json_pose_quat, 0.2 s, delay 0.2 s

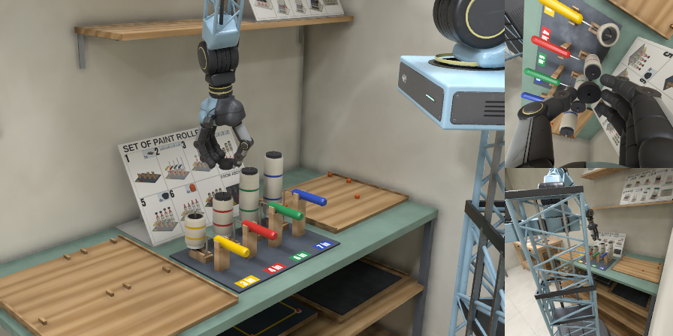R 570 -287 264, -6 -15 -99, 92 -39 0, 42, tips 0 -33 176, 30 27 178, 0 32 179, -30 27 178. Base. Camera 507 1262 750, 0 -95 -32, -100 0 1
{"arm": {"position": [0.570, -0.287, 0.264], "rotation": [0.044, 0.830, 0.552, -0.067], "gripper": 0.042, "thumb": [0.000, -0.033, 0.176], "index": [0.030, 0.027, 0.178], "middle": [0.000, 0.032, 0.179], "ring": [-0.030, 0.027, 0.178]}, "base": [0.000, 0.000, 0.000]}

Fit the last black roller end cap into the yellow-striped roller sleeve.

{"arm": {"position": [0.624, -0.249, 0.202], "rotation": [0.046, 0.828, 0.555, -0.065], "gripper": 0.026, "thumb": [0.000, -0.030, 0.176], "index": [0.030, 0.028, 0.178], "middle": [0.000, 0.027, 0.178]}}
